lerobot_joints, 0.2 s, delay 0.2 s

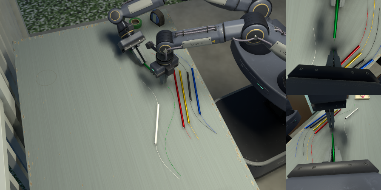R joints 22 65 5 37 27 99 62, 601 -244 21, -15 83 -54, 98 18 0, 8. L joints -41 72 -26 43 8 77 129, 574 -107 21, 0 0 -100, -98 -18 0, 1. Torso joints 394. Camera 1057 714 1196, -25 -54 -80, -90 44 -2
{"right_j1.pos": 21.7, "right_j2.pos": 65.0, "right_j3.pos": 4.5, "right_j4.pos": 37.3, "right_j5.pos": 26.7, "right_j6.pos": 99.1, "right_j7.pos": 61.5, "right_grip.pos": 7, "left_j1.pos": -41.3, "left_j2.pos": 72.3, "left_j3.pos": -26.2, "left_j4.pos": 43.1, "left_j5.pos": 7.6, "left_j6.pos": 77.2, "left_j7.pos": 128.6, "left_grip.pos": 1, "t1.pos": 394.3}

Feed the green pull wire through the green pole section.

{"right_j1.pos": 20.5, "right_j2.pos": 63.0, "right_j3.pos": 4.7, "right_j4.pos": 42.5, "right_j5.pos": 26.9, "right_j6.pos": 95.6, "right_j7.pos": 61.2, "right_grip.pos": 7, "left_j1.pos": -41.3, "left_j2.pos": 72.5, "left_j3.pos": -26.2, "left_j4.pos": 42.8, "left_j5.pos": 7.6, "left_j6.pos": 77.5, "left_j7.pos": 128.6, "left_grip.pos": 8, "t1.pos": 394.3}
